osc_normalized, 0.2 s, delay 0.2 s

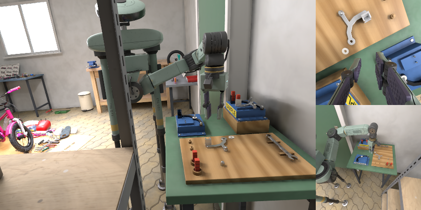R 567 305 920, -1 -1 -100, -59 -81 1, 28. Base. Camera 1188 60 1177, -95 7 -31, 10 99 -9

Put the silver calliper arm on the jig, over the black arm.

[0.048, 0.018, -0.096, 0.000, 0.000, 0.000, 0.53, 0.000, 0.000, 0.000]
